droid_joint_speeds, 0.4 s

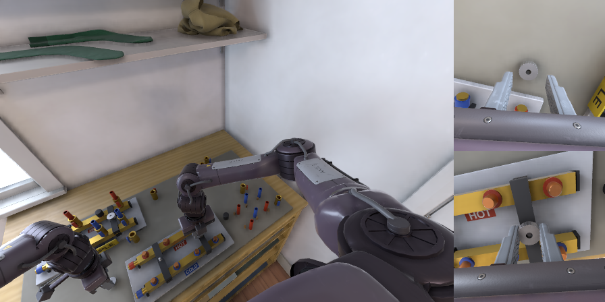R joints 63 36 -90 92 -75 -22 149, 437 -145 77, 0 0 -100, -10 -99 0, 26. L joints 77 33 -109 83 -63 -8 60, 483 168 64, 0 0 -100, 99 17 0, 44. Torso joints 856. Base. Camera 126 -48 764, 61 -43 -67, -57 -82 0

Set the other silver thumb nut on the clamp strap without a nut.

[0.00, 0.00, 0.01, -0.01, 0.00, 0.02, -0.01, 0.64, 0.00, 0.00, 0.00, 0.00, 0.00, 0.00, 0.00, 0.60, 0.000, 0.000, 0.000, 0.000]
